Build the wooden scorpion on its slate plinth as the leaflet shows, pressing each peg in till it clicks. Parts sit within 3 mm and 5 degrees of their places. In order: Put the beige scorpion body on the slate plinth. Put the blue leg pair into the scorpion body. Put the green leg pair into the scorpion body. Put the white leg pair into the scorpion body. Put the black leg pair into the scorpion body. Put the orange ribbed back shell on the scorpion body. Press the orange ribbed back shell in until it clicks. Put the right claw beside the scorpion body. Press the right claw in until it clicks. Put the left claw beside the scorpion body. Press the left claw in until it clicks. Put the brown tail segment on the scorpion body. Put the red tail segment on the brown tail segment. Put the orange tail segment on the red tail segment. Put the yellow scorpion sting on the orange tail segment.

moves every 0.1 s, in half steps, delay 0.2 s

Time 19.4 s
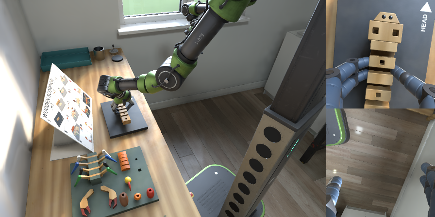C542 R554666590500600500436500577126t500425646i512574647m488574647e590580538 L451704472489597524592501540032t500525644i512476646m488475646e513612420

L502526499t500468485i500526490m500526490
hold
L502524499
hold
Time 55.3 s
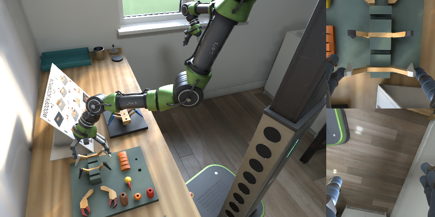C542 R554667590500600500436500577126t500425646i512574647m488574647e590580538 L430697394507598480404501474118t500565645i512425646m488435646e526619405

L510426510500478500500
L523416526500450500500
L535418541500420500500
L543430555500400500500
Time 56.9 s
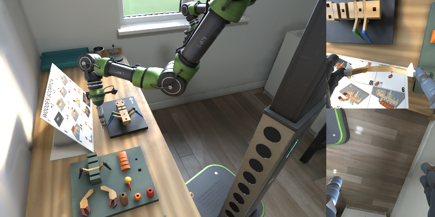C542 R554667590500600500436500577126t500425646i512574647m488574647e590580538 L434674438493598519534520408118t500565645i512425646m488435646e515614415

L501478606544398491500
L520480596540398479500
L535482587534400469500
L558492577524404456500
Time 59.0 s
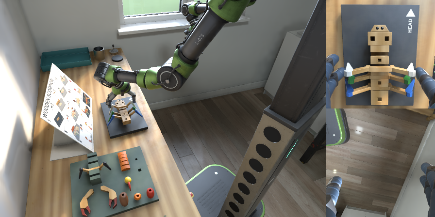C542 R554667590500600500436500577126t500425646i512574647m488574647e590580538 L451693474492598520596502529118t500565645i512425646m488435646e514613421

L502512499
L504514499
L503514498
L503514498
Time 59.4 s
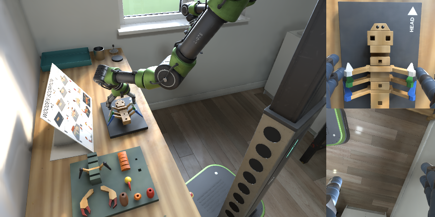C542 R554667590500600500436500577126t500425646i512574647m488574647e590580538 L451695474493598520596501529118t500565645i512425646m488435646e512612422

L502512499
L502508499
hold
hold
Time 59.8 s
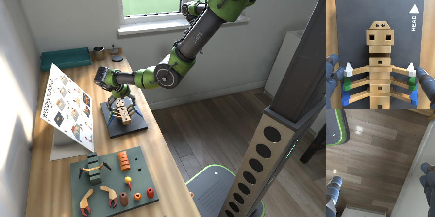C542 R554667590500600500436500577126t500425646i512574647m488574647e590580538 L451698474493598520596501529118t500565645i512425646m488435646e511611422

hold
Lt500500501m500500501
Lt500500501m500500501
Lt500501500i500499500m500499500
Lt500502500i500497499m500499500
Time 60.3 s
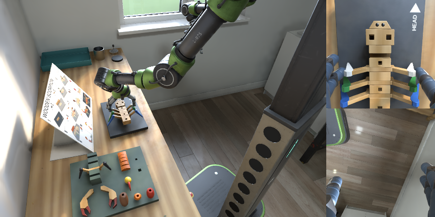C542 R554667590500600500436500577126t500425646i512574647m488574647e590580538 L451698474493598520596501529119t500566645i512425646m488434646e511611422

Lt500503500i500496498m500497500
Lt500504500i500495497m500496500
Lt500513497i500489492m500487497
Lt500520491i500480487m500480491
Lt500525485i500479486m500475486
Lt500523484m500477485
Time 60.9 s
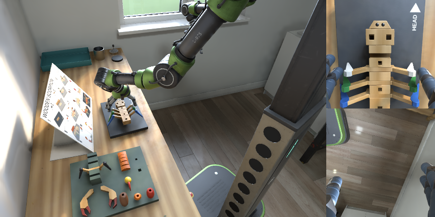C542 R554667590500600500436500577126t500425646i512574647m488574647e590580538 L451698474493598520596501529126t500573645i512418642m488428646e511611422

hold
hold
hold
hold
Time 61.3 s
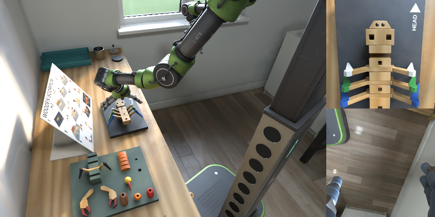C542 R554667590500600500436500577126t500425646i512574647m488574647e590580538 L451698474493598520596501529126t500600629i512398629m488400630e511611422

L502494499
L502476499
L502456493500506500500
L504446469501528504500
L501448443502554509500
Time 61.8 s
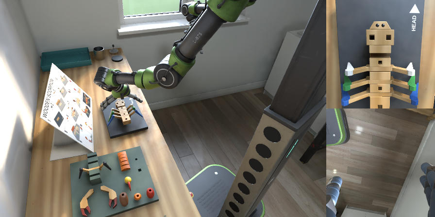C542 R554667590500600500436500577126t500425646i512574647m488574647e590580538 L451697474493598520596501529126t500602628i512398629m488399629e511611422

L481466424503574520500
L459484415503586530500
L450498410500592533500
L456502405496598531500
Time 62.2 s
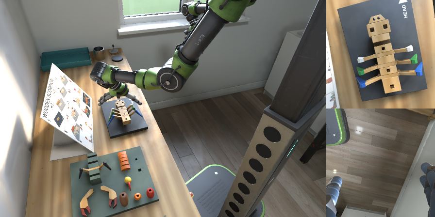C542 R554667590500600500436500577126t500425646i512574647m488574647e590580538 L450689465492597524600508501126t500602628i512398629m488399629e514613419

L473504397490602520500
L489502389484604512500
L508498380480604500500
L520492373478602492500
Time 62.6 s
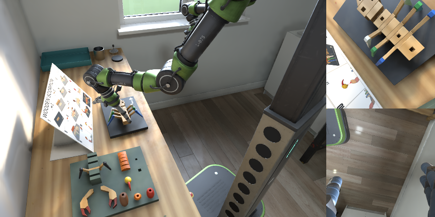C542 R554667590500600500436500577126t500425646i512574647m488574647e590580538 L443690450491596528583522449126t500602628i512398629m488399629e513613416

L536486368477598480500
L544480364478596472500
L531480367480598475500
L510484370485602481500
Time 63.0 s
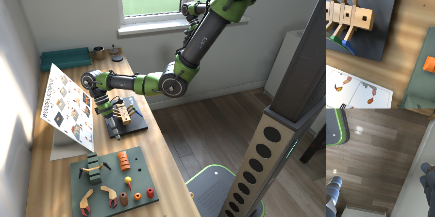C542 R554667590500600500436500577126t500425646i512574647m488574647e590580538 L446689429509598517543512410126t500602628i512398629m488399629e515614413

L490490376491608489500
L475494380493612495500
L467496386496614498500
L462498393497616500500
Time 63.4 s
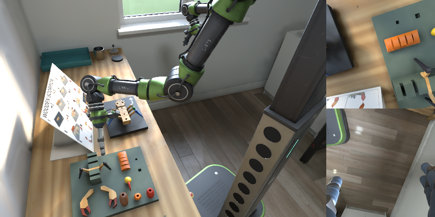C542 R554667590500600500436500577126t500425646i512574647m488574647e590580538 L448687409524597501488504401126t500602628i512398629m488399629e519616410

L460500400498614501500
L460504407497612502500
L462508418497604502500
L465514433498592504500
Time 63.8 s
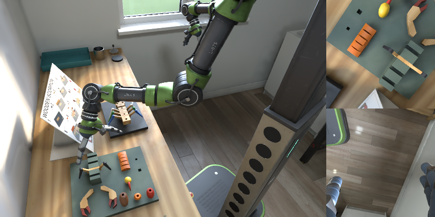C542 R554667590500600500436500577126t500425646i512574647m488574647e590580538 L441687391521597486431505428126t500602628i512398629m488399629e526619406

L476524453498568504500
L484532470498544504500
L492526483500524503500
hold
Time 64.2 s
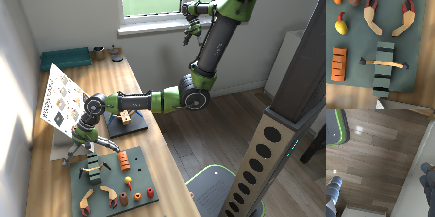C542 R554666590500600500436500577126t500425646i512574647m488574647e590580538 L436689381512597477405504468126t500602628i512398629m488399629e531620403

hold
hold
hold
L504504499t500495503i500505503m500505503
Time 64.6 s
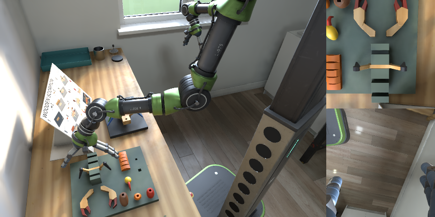C542 R554667590500600500436500577126t500425646i512574647m488574647e590580538 L435692379509597476403503475126t500602628i512398629m488399629e531620402

L504508499498500501500t500487509i500513508m500513508
L504512499t500487509i500513508m500513508
L503512500500500503500t500488508i500512508m500512508
L503514500t500488508i500511507m500512508
L503514500t500489507i500512508m500512508
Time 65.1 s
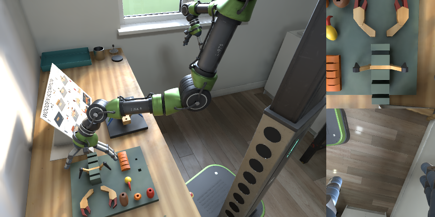C542 R554667590500600500436500577126t500425646i512574647m488574647e590580538 L435693379509597475403503475126t500591635i512408635m488409636e532620402

L504514499t500490506i500512507m500512506
L502514499t500493503i500511505m500507503
L502514499t500496502i500505503m500504502
L502516499t500496501i500504501m500504501
